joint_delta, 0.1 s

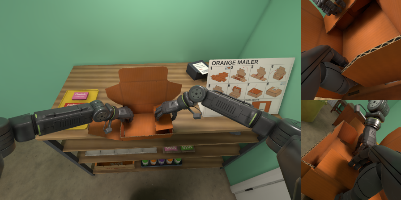R joints 51 43 -69 91 101 -53 -60, 483 -92 75, 1 16 -99, 3 99 16, 58, tips 12 3 104, 18 73 106, 3 75 105, -10 75 102, -23 76 91. L joints 64 41 -98 92 72 -25 -19, 516 91 18, 17 -1 -98, -35 93 -7, 0, tips 11 -34 103, 17 -44 105, 4 -44 105, -11 -44 102, -25 -43 93. Torso joints 804. Base. Head -3 49. Camera 128 -3 631, 65 -3 -76, -5 -100 0

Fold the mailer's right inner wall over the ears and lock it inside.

R493492492481490502493485t501503500i500499500m501486498r500500500l500500500 L499498500495503501500500t507471483i499517491m500512493r501504498l501504498 T499 B500500500
